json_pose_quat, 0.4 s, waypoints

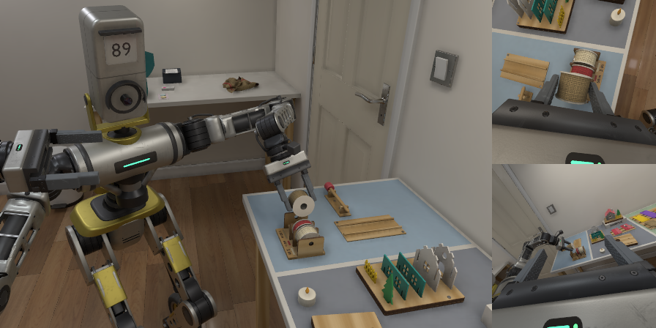R 385 -176 355, 40 92 -7, 89 -40 -20, 110. L 446 285 105, 58 1 -82, -39 -87 -28, 57. Base. Camera 997 -334 626, -70 56 -45, 63 78 -1
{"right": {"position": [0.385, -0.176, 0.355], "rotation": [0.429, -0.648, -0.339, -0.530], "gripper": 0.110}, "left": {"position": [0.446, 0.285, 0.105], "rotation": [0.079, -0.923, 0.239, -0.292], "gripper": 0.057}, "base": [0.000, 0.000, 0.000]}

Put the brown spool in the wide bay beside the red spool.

{"left": {"position": [0.445, 0.285, 0.098], "rotation": [0.076, -0.920, 0.252, -0.289], "gripper": 0.051}}
